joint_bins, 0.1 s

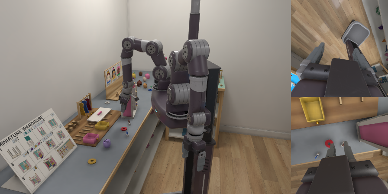R joints 31 21 51 110 18 -17 -27, 308 -359 141, 17 -21 -96, -38 -91 13, 30. L joints 95 -4 56 124 1 4 -76, 44 375 201, 0 0 -100, 33 -94 0, 94. Torso joints 840. Base. Camera 388 1180 867, -15 -91 -38, -99 16 -1

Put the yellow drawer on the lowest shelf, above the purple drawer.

118 138 136 115 124 114 143 82 128 128 128 128 128 128 128 255 128 128 128 128
